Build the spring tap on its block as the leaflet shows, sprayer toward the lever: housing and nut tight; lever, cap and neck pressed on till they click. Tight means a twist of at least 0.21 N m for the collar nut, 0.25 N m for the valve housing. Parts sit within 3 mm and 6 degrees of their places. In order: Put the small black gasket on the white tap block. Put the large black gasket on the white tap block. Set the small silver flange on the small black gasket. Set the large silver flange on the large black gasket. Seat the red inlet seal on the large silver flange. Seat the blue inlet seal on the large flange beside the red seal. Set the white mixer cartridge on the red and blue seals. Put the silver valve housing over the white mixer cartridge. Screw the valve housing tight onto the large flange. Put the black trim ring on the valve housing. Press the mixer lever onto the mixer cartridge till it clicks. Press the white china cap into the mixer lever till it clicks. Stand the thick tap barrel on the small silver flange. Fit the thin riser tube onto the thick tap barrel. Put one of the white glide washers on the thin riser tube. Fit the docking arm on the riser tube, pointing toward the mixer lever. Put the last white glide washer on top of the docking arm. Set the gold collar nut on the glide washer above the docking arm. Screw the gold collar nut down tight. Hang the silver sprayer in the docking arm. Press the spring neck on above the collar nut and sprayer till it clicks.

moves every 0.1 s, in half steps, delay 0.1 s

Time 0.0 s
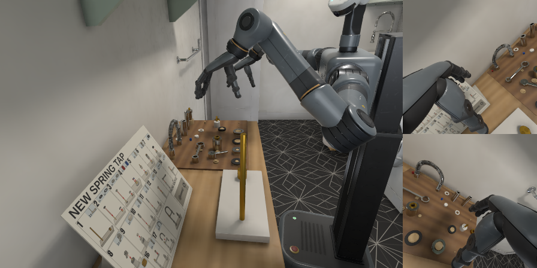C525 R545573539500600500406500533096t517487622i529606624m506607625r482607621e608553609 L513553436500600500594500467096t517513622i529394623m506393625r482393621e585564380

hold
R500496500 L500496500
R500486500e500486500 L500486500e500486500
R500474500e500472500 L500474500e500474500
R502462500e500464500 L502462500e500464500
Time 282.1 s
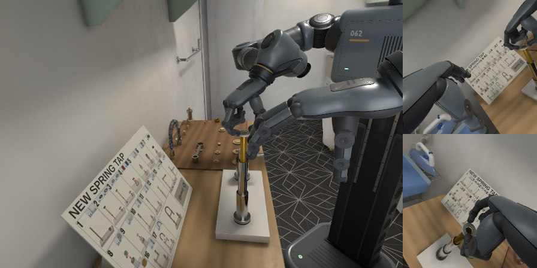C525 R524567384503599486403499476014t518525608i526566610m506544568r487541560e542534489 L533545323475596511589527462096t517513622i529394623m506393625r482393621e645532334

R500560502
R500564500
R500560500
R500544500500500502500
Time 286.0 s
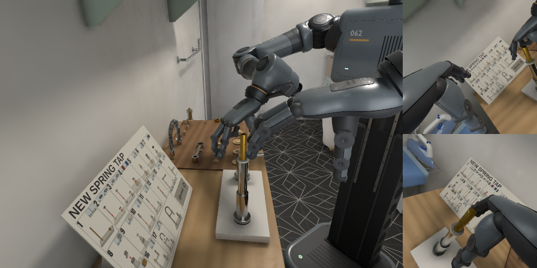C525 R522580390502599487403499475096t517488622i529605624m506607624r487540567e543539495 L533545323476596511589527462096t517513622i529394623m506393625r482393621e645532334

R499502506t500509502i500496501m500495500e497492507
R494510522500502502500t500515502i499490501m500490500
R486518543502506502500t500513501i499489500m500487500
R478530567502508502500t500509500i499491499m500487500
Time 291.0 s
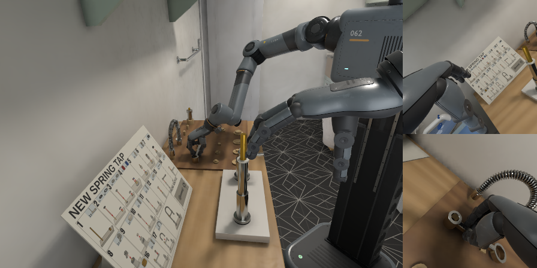C525 R489637486496600501401496515006t516536623i524557625m506558624r487540561e561538542 L533545323476596511589527462096t517513622i529394623m506393625r482393621e645532334

hold
Rr500501497
hold
hold
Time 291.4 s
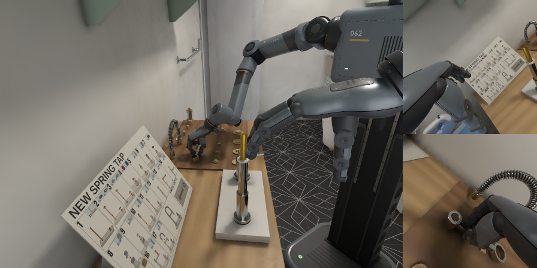C525 R489637486496600501401496515006t516536623i524557625m506558624r487541558e561538542 L533545323476596511589527462096t517513622i529394623m506393625r482393621e645532334

R500480500
R501460496r500501499
R508448480
R517442460
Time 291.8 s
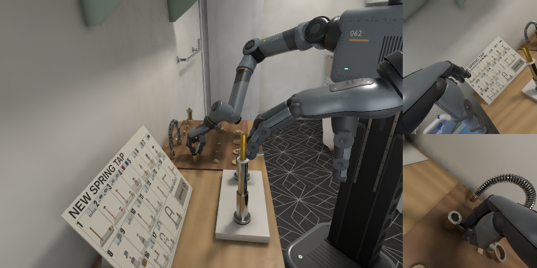C525 R489631485496600501401496515006t516536623i524557625m506558624r487542557e561534543 L533545323476596511589527462096t517513622i529394623m506393625r482393621e645532334

R522434443500498500500
R526432432e486478490
R529432427
R529432429
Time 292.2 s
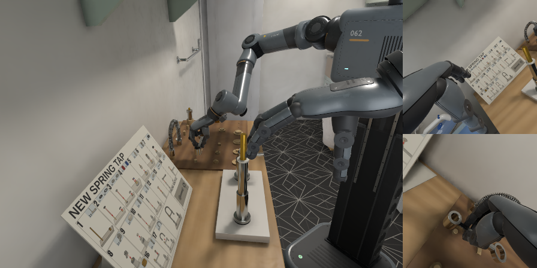C525 R494617472495600501401495514006t516536623i524557625m506558624r486542556e559529541 L533545323476596511589527462096t517513622i529394623m506393625r482393621e645532334

R529432427500498498500
R527432430
R529432429500498500500
R529432427e475500466
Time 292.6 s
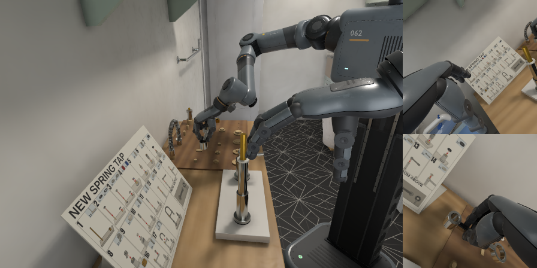C525 R500602457496600501401496513006t516536623i524557625m506558624r486542556e555529536 L533545323476596511589527462096t517513622i529394623m506393625r482393621e645532334

R527432428500498500500e471498457
R529432427
R529432429500498500500
R527432430500498500500
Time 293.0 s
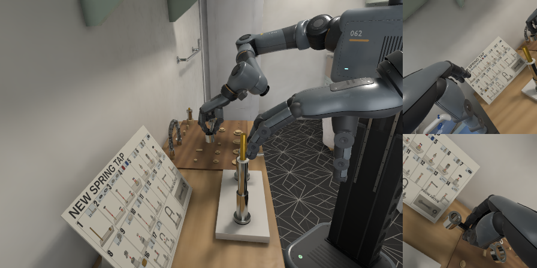C525 R507587440496600501401495512006t516536623i524557625m506558624r486542556e549530527 L533545323476596511589527462096t517513622i529394623m506393625r482393621e645532334

R527432430500498498500
R527434430500498498500
R529434427500498500500e476494427
R530438425e477486425
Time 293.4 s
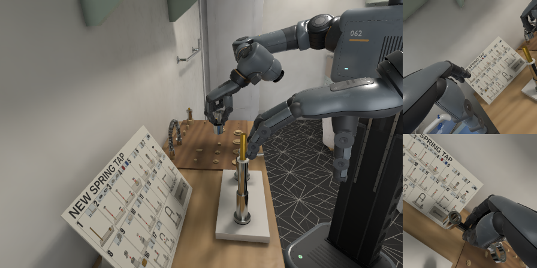C525 R513572425496600500401496510006t516536623i524557625m506558624r486542556e543530512 L533545323476596511589527462096t517513622i529394623m506393625r482393621e645532334

R530442421500496500500
R531450419
R533458416500496500500t507535482r500501500e489464412
R533468418500496500500e492438424
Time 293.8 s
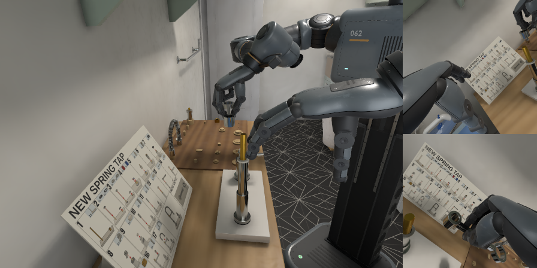C525 R520560407496600501400496508006t516536623i524557625m506558624r486542556e540525493 L533545323476596511589527462096t517513622i529394623m506393625r482393621e645532334

R527482438e498460439
R519496460500498500500e502486459
R509504482e502500479
hold
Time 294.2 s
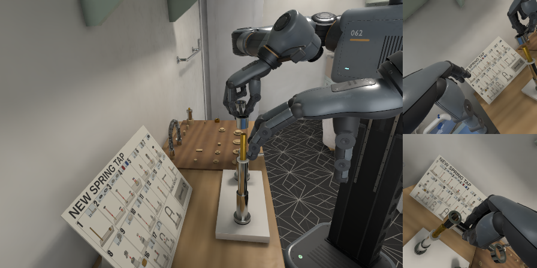C525 R525557394495600502400495506006t517536623i524558625m506558624r486543556e540520483 L534545323475596511589527462096t517513622i529394623m506393625r482393621e645532334

hold
hold
hold
hold
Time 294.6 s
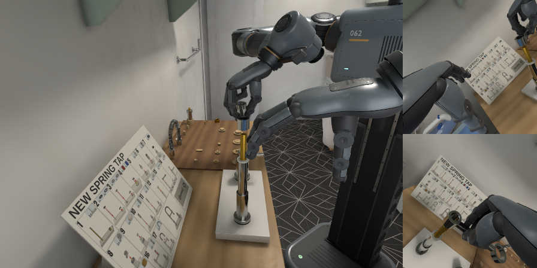C525 R524557395495600501400495506006t517536623i524558625m506558624r486543556e540520484 L533545323476596511589527462096t517513622i529394623m506393625r482393621e645532334

R500508502500498502500
R500518502503496504500
R502514502
hold
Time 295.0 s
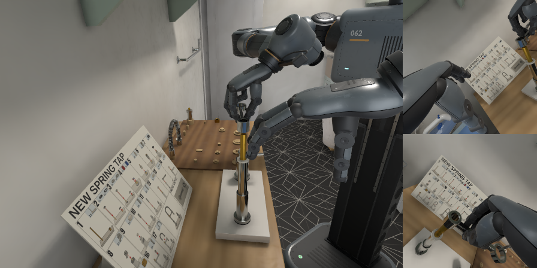C525 R525560395494600502400494504006t517536623i524558625m506558624r486543556e540521484 L533545323476596511589527462096t517513622i529394623m506393625r482393621e645532334

hold
hold
R500510502
R500524502
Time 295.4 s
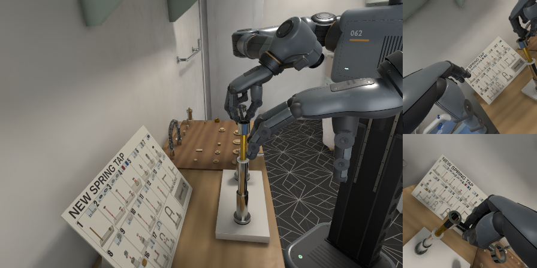C525 R525561395494600502400494504006t517536623i524558625m506558624r486543556e540522484 L533545323475596511589527462096t517513622i529394623m506393625r482393621e645532334

R500544500
R498560500
R500564500e503522504
R500556500e503518504
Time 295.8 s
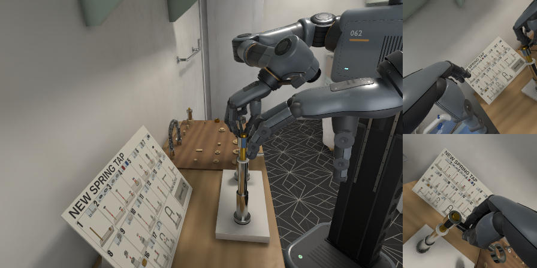C525 R525573395494600502400494504006t517536623i524558625m506558624r486543556e541526484 L533545323476596511589527462096t517513622i529394623m506393625r482393621e645532334

R500540500e503516504
R502526502t504527488i499484494m500488494e502510500
R502512500t501510497i500495498m500496498
R500502500t500499500i500501500m500501500
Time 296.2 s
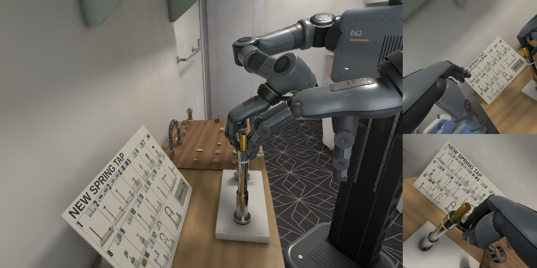C525 R525579395494600502400494504007t517535623i524558625m506558624r486543556e541529484 L533545323476596511589527462096t517513622i529394623m506393625r482393621e645532334

Rt500499500i500501500m500501500
Rt500498500i500502500m500501500
Rt500498500i500502500m500502500
Rt500495500i501506500m500506500r500499502
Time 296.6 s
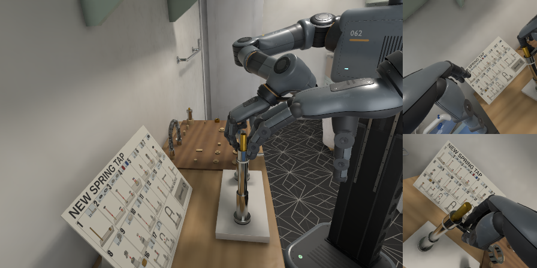C525 R525579395494600502400494504012t517532624i525560625m506560625r486543556e541529485 L533545323476596511589527462096t517513622i529394623m506393625r482393621e645532334

Rt500493500i501507500m500507500r500499505
Rt500495500m500505500r500499505
Rt500498500i500502500r500499505
Rr500499505
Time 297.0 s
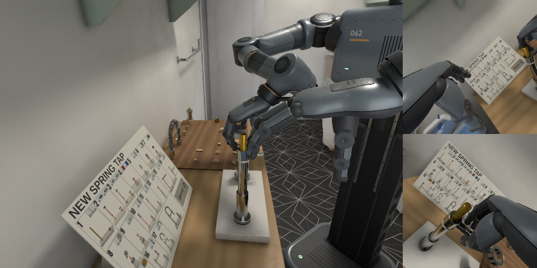C525 R525579395494600502400494504024t517526624i525567625m506566625r487542561e541529484 L533545323476596511589527462096t517513622i529394623m506393625r482393621e645532334

Rr500499504
Rr500499504
hold
hold
hold
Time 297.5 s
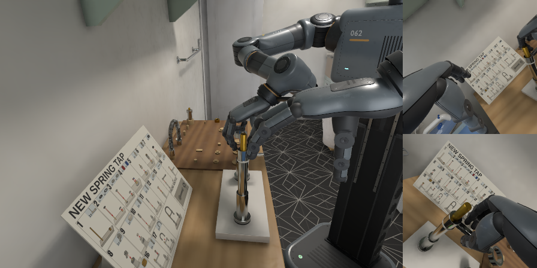C525 R525579395494600502400494504024t517527624i525567625m506566625r487540567e541529484 L533545323475596511589527462096t517513622i529394623m506393625r482393621e645532334

R501486504
R501470506
R501464506
R501468506
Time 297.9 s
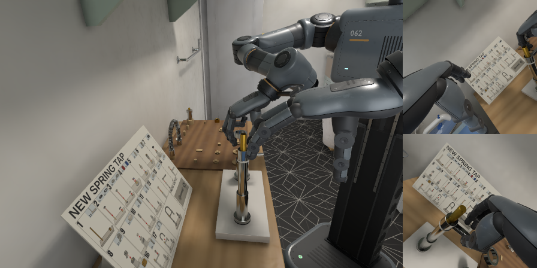C525 R525574396494600502400494504024t517527624i525567625m506566625r487540567e541527485 L533545323476596511589527462096t517513622i529394623m506393625r482393621e645532334

R501482506
R500494502
hold
hold
Rt500499500i500502500
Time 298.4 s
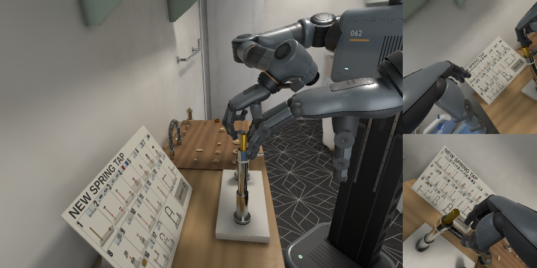C525 R525572396494600502400494504024t517527624i525567625m506566625r487540567e540526486 L533545323476596511589527462096t517513622i529394623m506393625r482393621e645532334

Rt500491502i501511502m500492494
Rt500477502i502525502m500479477
Rt501468500i503530500m500478461
Rt501469496i503528496m500486460
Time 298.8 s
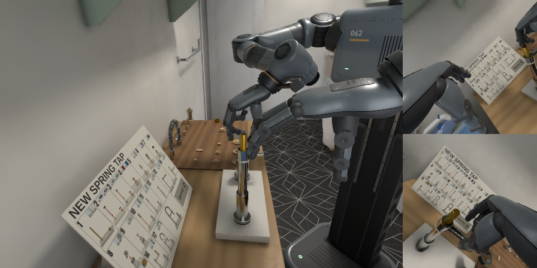C525 R525572396494600502400494504044t517507626i527589627m506547603r487540567e540526486 L533545323475596511589527462096t517513622i529394623m506393625r482393621e645532334

Rt500480496m500497476
Ri501508498m500499490
Rm500500495
hold
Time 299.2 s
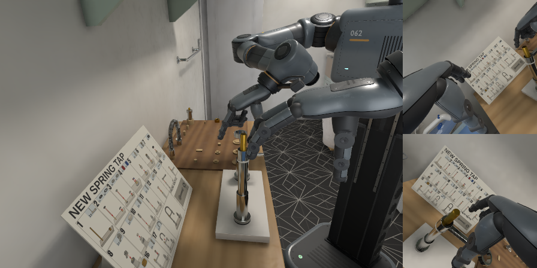C525 R525572396494600502400494504070t517488622i529606624m506543578r487540567e540526486 L533545323476596511589527462096t517513622i529394623m506393625r482393621e645532334

Rm500501497
R496500511t500505501i499490501
R485500529500502500500t500511501i499489501
R472500554498506500500t500510501i499489500
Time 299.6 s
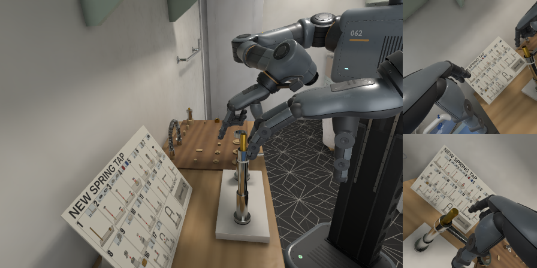C525 R523572399494600502400494505062t517492623i528597625m506544575r487540567e540526489 L533545323475596511589527462096t517513622i529394623m506393625r482393621e645532334

R460500577498508500500t500511500i499489495e498488576
R452502591498508498500t500511495i499487489e503480589
R451502595498508498500t500514487i499486485
R453502595498508500500t500512485i499489489
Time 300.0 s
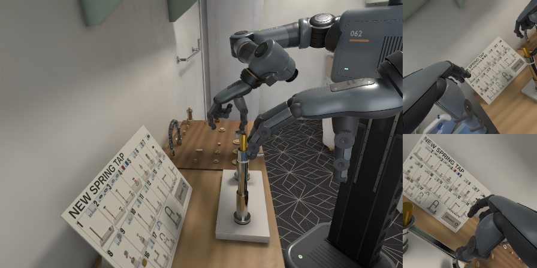C525 R513572418495600500401495511038t517508619i527580615m506544575r487540567e541523507 L533545323475596511589527462096t517513622i529394623m506393625r482393621e645532334

R451502595498508500500t500510488i500497494
R449500595498510498500t500503495i500497499
R451502593498510498500t500503498e528468572
R451502593498508500500t500502500i499495499r500500499e532462569
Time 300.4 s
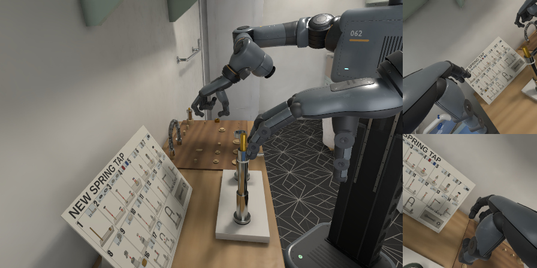C525 R502573439495600499402496518027t517516608i527575609m506544575r487540567e547518526 L533545323475596511589527462096t517513622i529394623m506393625r482393621e645532334

R451502595498508500500i500499500r500499500
R451500595498508500500t500501500r500499500
R449500595498510500500r500500501
R451502593498510498500i500501500
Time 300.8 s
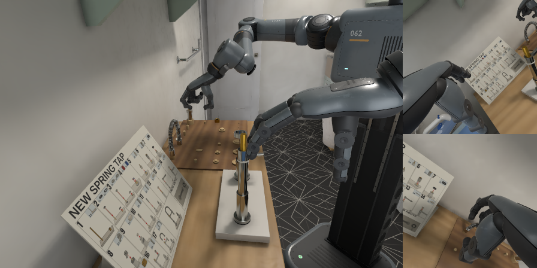C525 R491573460495600497403496525024t517518608i526574609m506544575r487540567e555511539 L533545323475596511589527462096t517513622i529394623m506393625r482393621e645532334

R451502593498508498500r500501500
R449500595498508500500
R451500593498508500500
R451502595498510500500
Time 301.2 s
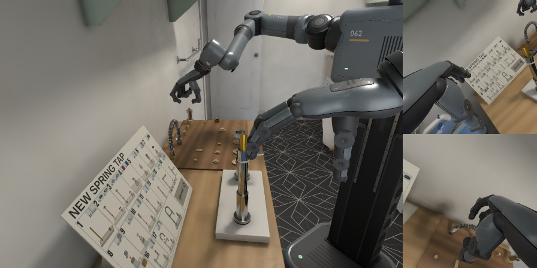C525 R480574481496600496405498531025t517518608i526574609m506544575r487541567e562505545 L533545323475596511589527462096t517513622i529394623m506393625r482393621e645532334

R451502595498510500500
R451506595498508500500
R455516592496508501500
R462534589498508500500
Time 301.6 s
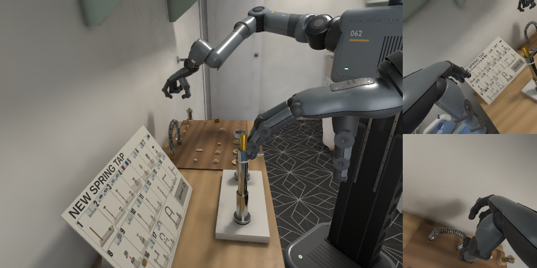C525 R469576502496600494407499537025t517518608i526574609m506544575r487541567e566502548 L533545323475596511589527462096t517513622i529394623m506393625r482393621e645532334

R473556581498508500500
R482576567498506502500
R493588556500504502500
R500594551500504500500e489530496
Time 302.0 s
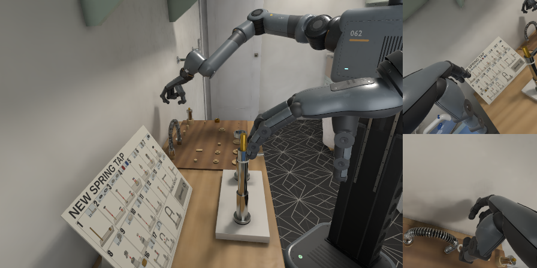C525 R465592518496600493409499541025t517518608i526574609m506544575r487541567e565507549 L533545323475596511589527462096t517513622i529394623m506393625r482393621e645532334

R501594549498504500500e489532494
R498594545498504502500
R501596547500504502500
R501594549500504500500
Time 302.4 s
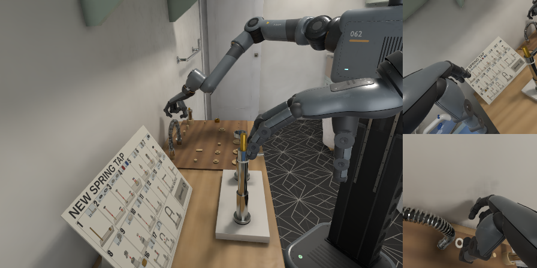C525 R465613528495600493410499544025t517518608i526574609m506544575r487541567e563516547 L533545323475596511589527462096t517513622i529394623m506393625r482393621e645532334

R501592549498504500500
R502580540498504502500
R502562530
R500540520500502500500
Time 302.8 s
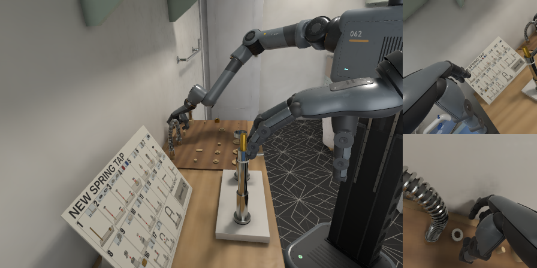C525 R465630537495600492411499546025t517518608i526574609m506544575r487541567e561529545 L533545323476596511589527462096t517513622i529394623m506393625r482393621e645532334

hold
hold
R502498500
hold
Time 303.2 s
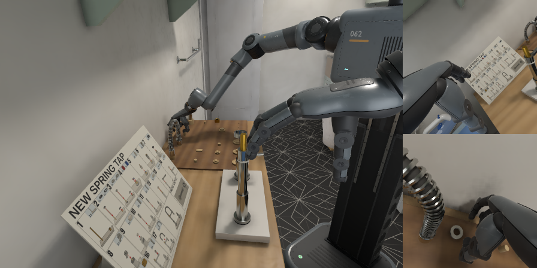C525 R465632538495600492411500546025t517518608i526574609m506544575r487541567e561530544 L533545323476596511589527462096t517513622i529394623m506393625r482393621e645532334

R498512498
R494532491
R493542487
R493542487
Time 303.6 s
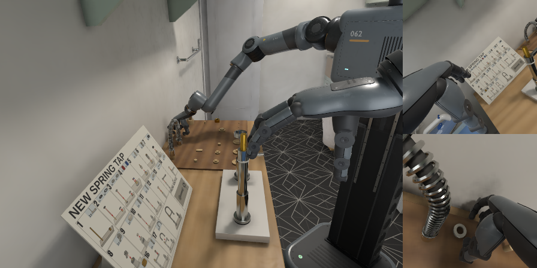C525 R464638536495600492411500546025t517518608i526574609m506544575r487541567e560536541 L533545323475596511589527462096t517513622i529394623m506393625r482393621e645532334

R496530491
R499514494
hold
hold
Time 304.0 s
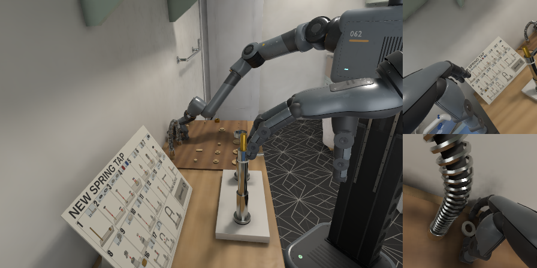C525 R464642535495600492411500546025t517518608i526574609m506544575r487541567e560540539 L533545323475596511589527462096t517513622i529394623m506393625r482393621e645532334

Rt500505500i500495500
hold
Ri499495500
Rt500503500i499495500
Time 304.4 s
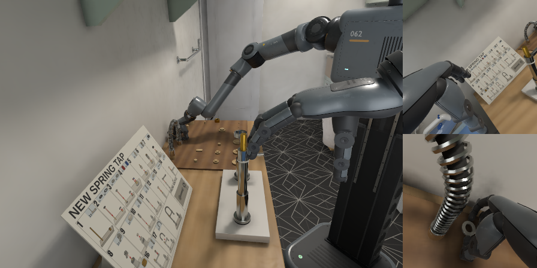C525 R464642535495600492411500546018t517522608i526570609m506544575r487541567e560540539 L533545323475596511589527462096t517513622i529394623m506393625r482393621e645532334

Ri500495500
Rt500502500i500495500
Rt500499500i500499500
Rt500501499i500498498m500500499r500500498
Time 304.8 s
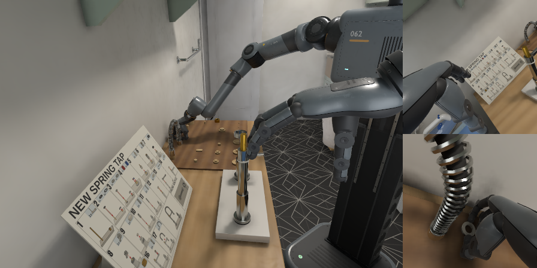C525 R464642535495600492411499546016t517523608i526566610m506544575r487541567e560540539 L533545323475596511589527462096t517513622i529394623m506393625r482393621e645532334

Rt500502499i500497498m500500497r500500497
R500500500t501504499i500496498
Rm500500497r500500497
Rt500503499m500500497r500500497
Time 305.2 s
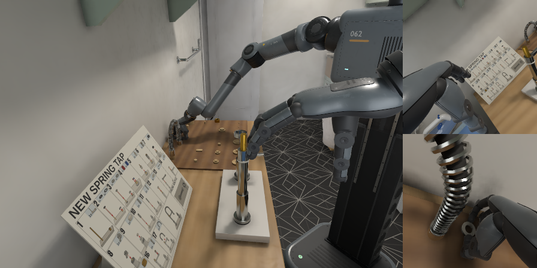C525 R464642535495600492411500546015t517524608i526566609m506544572r487541564e560540539 L533545323475596511589527462096t517513622i529394623m506393625r482393621e645532334

Ri500495499m500500497
Rm500500497r500500497
hold
Rm500500497r500501497
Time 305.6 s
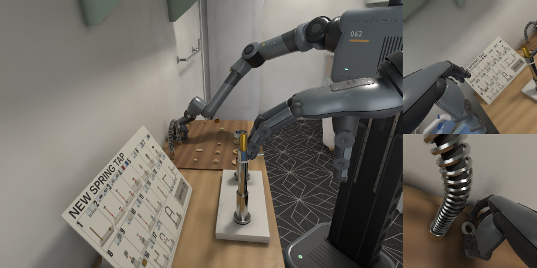C525 R464642535495600492411499546015t517524608i526566609m506544568r487541560e560540539 L533545323475596511589527462096t517513622i529394623m506393625r482393621e645532334

hold
R500494500
R500482500
R507470495
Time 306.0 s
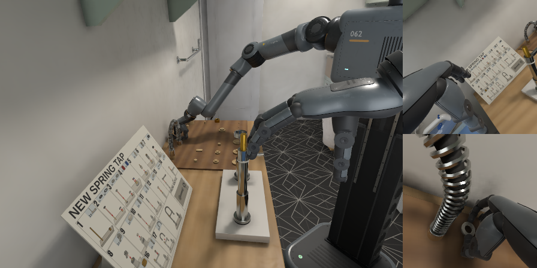C525 R464640535495600492411500546014t517525608i526566610m506544566r487542558e560538540 L533545323476596511589527462096t517513622i529394623m506393625r482393621e645532334

R524460487500498500500e507452527
R546452477500496500500
R563446466500494500500
R574444459500492500500
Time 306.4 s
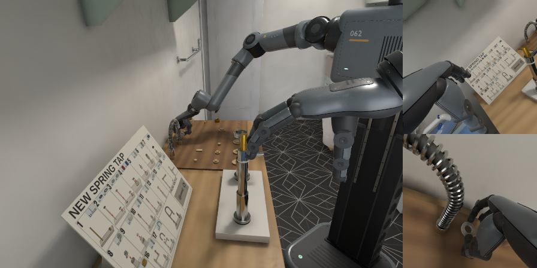C525 R473630530495600492410499544014t517525608i526566610m506544566r487542558e564525548 L533545323476596511589527462096t517513622i529394623m506393625r482393621e645532334

R577444457498492500500
R579446456498492498500
R579444454500492498500
R576444451500490498500
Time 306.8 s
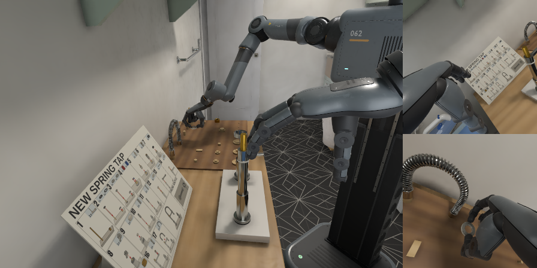C525 R490618521495599492408498539014t517525608i526566610m506544566r487542558e571509553 L533545323476596511589527462096t517513622i529394623m506393625r482393621e645532334

R568446442498490498500
R558450432500490498500
R544452422500488498500
R530454413500486498500
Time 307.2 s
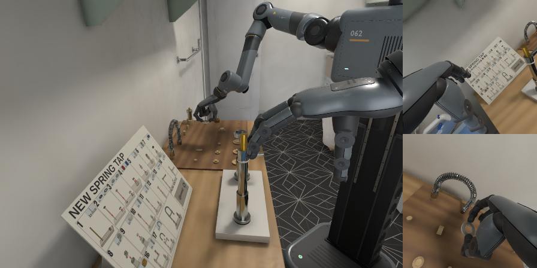C525 R502606506495599491405498531014t517525608i526566610m506544566r487542558e574498553 L534545323475596511589527462096t517513622i529394623m506393625r482393621e645532334

R523460408500488498500
R516462405500488498500
R516462405500486500500
R516460405500486500500t501500499i500496498
